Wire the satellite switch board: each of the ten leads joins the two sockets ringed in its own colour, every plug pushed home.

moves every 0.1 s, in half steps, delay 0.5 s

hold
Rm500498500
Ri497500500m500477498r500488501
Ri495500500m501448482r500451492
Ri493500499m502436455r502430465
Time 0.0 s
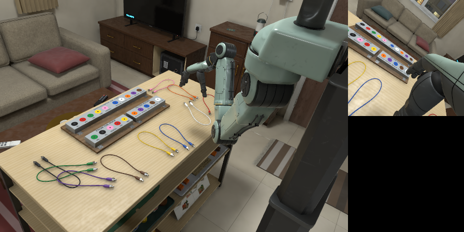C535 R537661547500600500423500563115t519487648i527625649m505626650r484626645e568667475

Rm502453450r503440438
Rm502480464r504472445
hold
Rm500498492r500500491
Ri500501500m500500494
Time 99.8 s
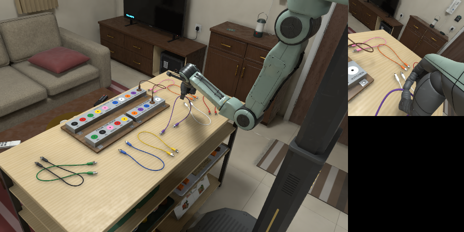C535 R531695581488599509542496591000t522544629i525561630m508554576r487552568e593656490

R513546519
R509540513
R506522508
R502506502t501505498i501494497
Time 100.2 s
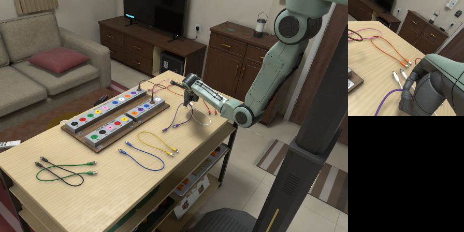C535 R538714592490599510544496589000t522544629i525561630m508554576r487552568e593655493

Ri501495497
Rt501503499i501497498m500500501
R498500500m500499502r500499502
Rm500500502
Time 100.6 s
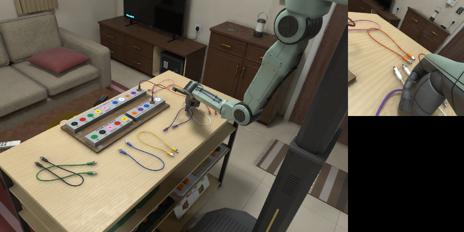C535 R541725596490599510545495589000t522544629i525561630m508554576r487552568e592655496

R500500500t501501499i500501499m500499504r500498504
R502496498t500497500i498508500m500500507r500499506
R502480496t500494500i498513500m500500507r500499507
R498464494500498500500t500494500i498512500m499500507r500499507
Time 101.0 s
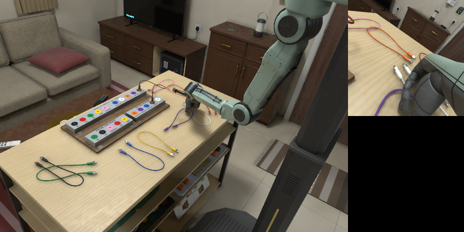C535 R542726596489599511545495589000t522544629i525561631m508554576r487552568e592655496

R495462488500494500500i499507500m500499505r500499505
R493468484498488502500i500502500m500499504
R493478482496480506500m500500502
R493486480495474510500
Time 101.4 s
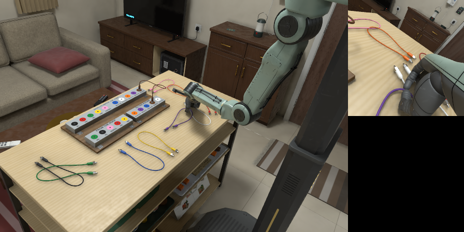C535 R541725596490599511545495589000t522543629i525564631m508553581r487550572e592655496

R491488473495470512500
R490486469495468514500
R490488467495468514500
R490490467495468514500
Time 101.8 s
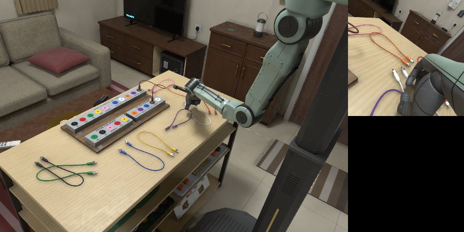C535 R541718594489599510541496591007t522538629i524576631m508552589r487548580e594655493

R488492469495468514500
R488496469495468514500
R490498469497468514500
R490500467497468514500
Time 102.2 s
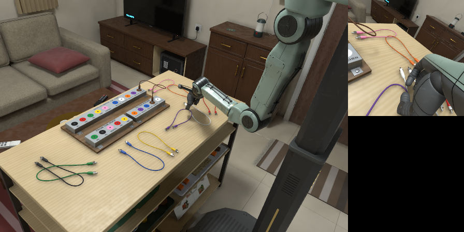C535 R538715588479598503520502598008t522537629i524576631m508552590r487548580e600657487

R490502469497468514500
R490504469497468514500
R490508469497468514500
R488510471497468514500
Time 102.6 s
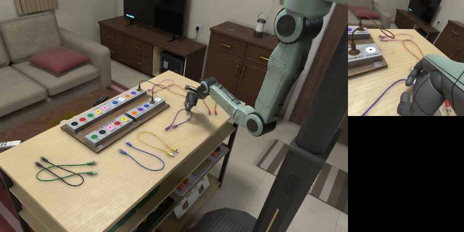C535 R535713580470595493495506600008t522537629i524576631m508552590r487548580e604657481

R488510471497468514500
R490510469497468514500
R490510471497470516500
R490510471497472514500
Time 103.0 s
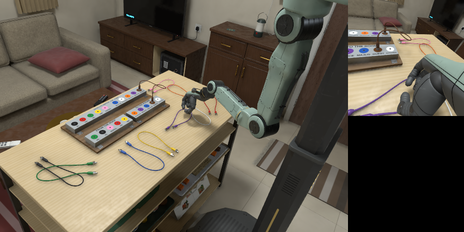C535 R532713573463592483470505595008t522537629i524576631m508552590r487548580e606657478

R491508477499476512500
R495504486499484510500
R498502494500492506500
hold
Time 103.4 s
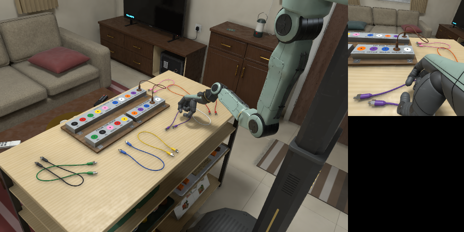C535 R530715566460587472447502585008t522537629i524576631m508552590r487548580e606657479

R500500498
hold
hold
hold
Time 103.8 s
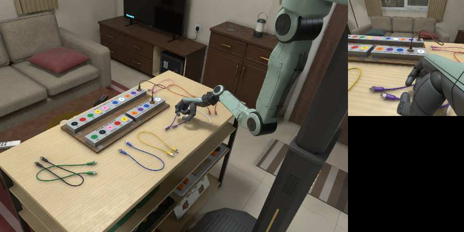C535 R528716560457583464433497574008t522537629i524576631m508552590r487548580e605657482

R487512487500498498500
R475526475
R470532466500498500500
R472532466500496500500
R479528477
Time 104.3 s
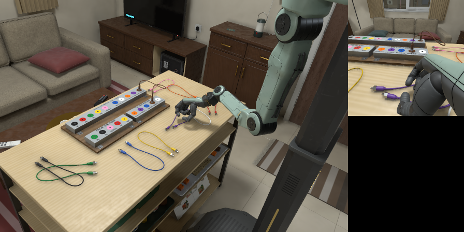C535 R528716560457583464432497573008t522537629i524576631m508552590r487548580e605657482

R489524489
R496522496
R498520498
R500514498
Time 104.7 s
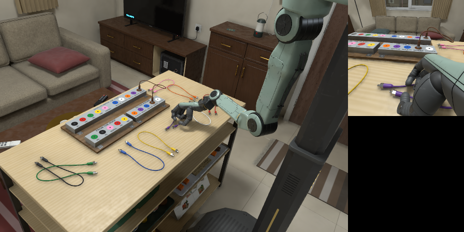C535 R523722554458583463431497572008t522537629i524576631m508552590r487548580e605657481

Rt500501500i500498500
Rt499504501i500495500
hold
Ri500495500
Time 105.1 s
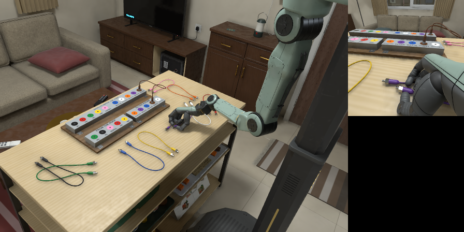C535 R520727552458583463430497572007t523537628i524575630m508552590r487548580e605657481

Rt499502501i501495500
Ri501495500
Rt498503500i500495500
Rt499501500i500498499
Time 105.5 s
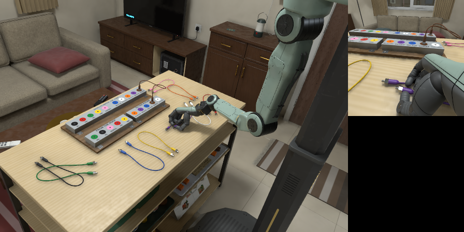C535 R520727552459583464430496572004t524539628i524573631m508552590r487548579e605657481

Rt499506497i501493496m500500497r500500497
Rt500510495i502490494m500500496r500500496
R500510496t500511495i502489494
R500504494i502490495m500500496r500500496
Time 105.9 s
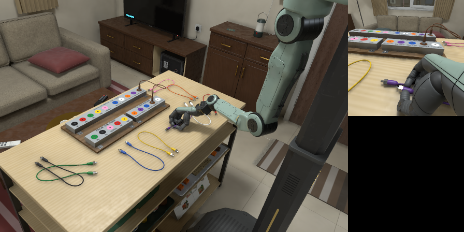C535 R520727552459583464430497572000t524541629i525569631m508552590r487548580e605657481

R502496494m500500496
R500486496m500500496r500500497
R500476500t500509496i502491496m500500496r500501497
R500472500t500506498i501494498m500500496r500501497
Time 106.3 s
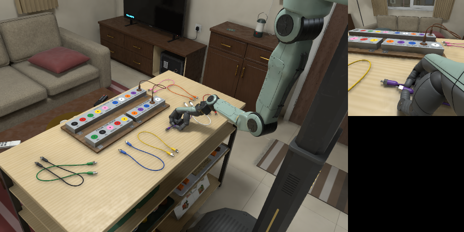C535 R520727552459584464430496571000t524542628i525567630m508553586r486549577e605657481

R500472500t500505498i501495498r500501497
R500482500m500500497r500501497
Rm500501497r500501497
Rr500501498
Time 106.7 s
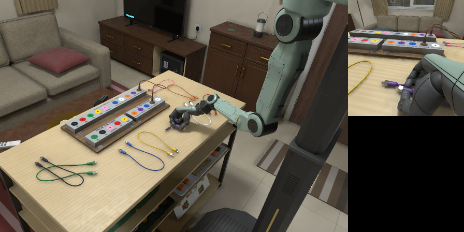C535 R520725552459583463430497572000t523542628i525567630m508553582r486549573e605657481

hold
hold
R494492502506496500500
R486484503516492501500
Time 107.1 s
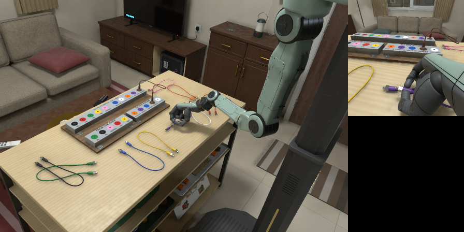C535 R520720552459583463430497572000t523542629i525567631m508553577r486550569e606657479

R480474505524488501500
R476468505530484502500
R472466506532482504500
R472468506532482504500r500501500
R472470506532484502500
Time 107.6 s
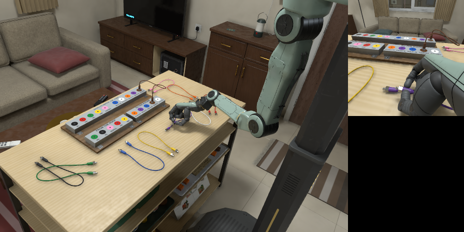C535 R519719552459584465429495570000t523542629i525567631m508554576r486551568e606657479

R471470508532484502500
R472472506532484502500
R472474506534484502500
R472478506534484502500t500506497i500494497
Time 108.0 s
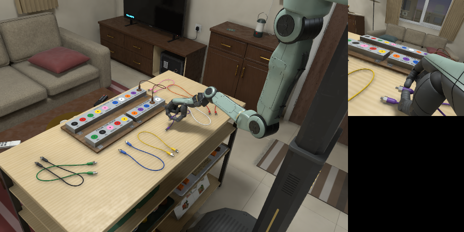C535 R514713554461590480421479558000t523542629i525567631m508554576r486551568e606657479

R471480508532484502500t500505498i500495497
R470480506532484500500
R470482506532484500500
R470486506532484500500
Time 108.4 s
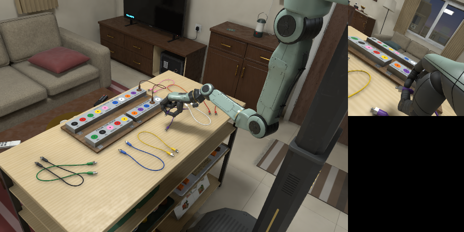C535 R507706556462593498415466540000t523542629i525567631m508554576r486552568e606657479

R472488506534484500500t501506497i501494497
R474490505534484500500t501507497i501493497
R474492507532484500500t501508496i502492496
R474494507532484498500t501509495i502491495
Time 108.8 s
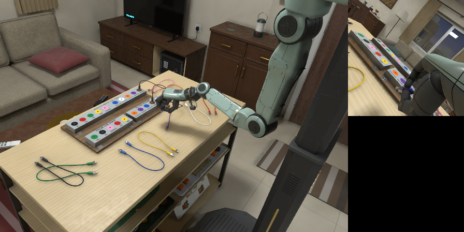C535 R501702559461591517411458520000t522542629i525567631m508554576r486552568e605657480

R472494504534484498500t500506497i501495497r500500499
R472496504534486498500t501507497i501494497
R474498505532486498500t500506497
R474498507532486498500t500505498i500496498
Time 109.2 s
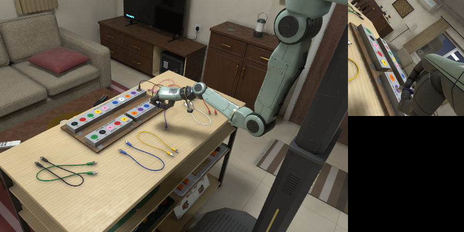C535 R495699561458584535410456498000t523542629i525567631m508554576r486552568e603657482

R472498506534486498500i500495497
R470500506534486496500
R472502506534486496500
R472504504534486496500
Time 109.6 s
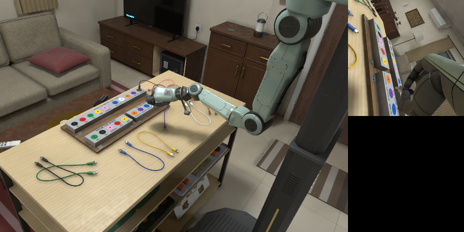C535 R488698563455574550411462476000t523542629i525567631m508554576r486552567e601657484

R472504504532488496500
R478502505526490495500
R484502503518492497500
R492500502510496499500
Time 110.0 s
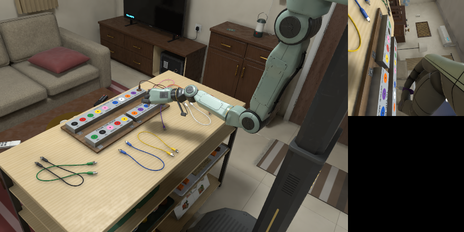C535 R482697565451560563413473458000t522542629i525567631m508554576r486552567e598656486

hold
hold
hold
R496516506498498494500
